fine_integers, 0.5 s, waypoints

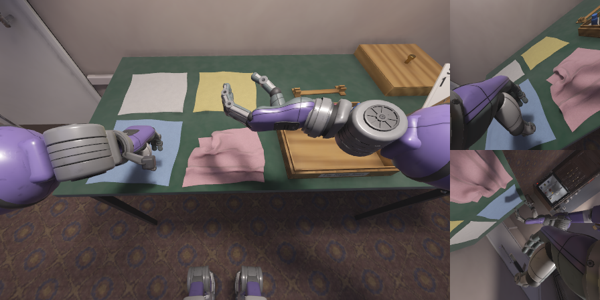R 450 -38 1064, 86 49 14, -43 84 -33, 46, tips 15 16 124, 21 77 125, 4 77 125, -13 78 122. L 388 187 891, 0 0 -100, -100 0 0, 45, tips 15 -17 125, 21 -77 126, 4 -77 126, -13 -77 122. Base. Head 0 58. Camera 156 0 1295, 53 0 -85, 0 -100 0
45006,-3765,106398,-5972,13007,1522,4576,1462,1631,12415,2121,7686,12515,373,7728,12530,-1281,7778,12189,38795,18720,89095,22257,-22153,-32,4520,1456,-1699,12468,2074,-7692,12567,413,-7745,12561,-1259,-7731,12196,0,0,0,-9,10129

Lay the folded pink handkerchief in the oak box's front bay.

50083,-8862,101376,5534,20992,3121,4561,1491,1646,12407,2125,7701,12517,377,7672,12537,-1278,7789,12191,38800,18719,89089,22257,-22152,-33,4576,1469,-1669,12472,2069,-7743,12590,416,-7763,12566,-1256,-7749,12199,-1,-1,0,-1,10126
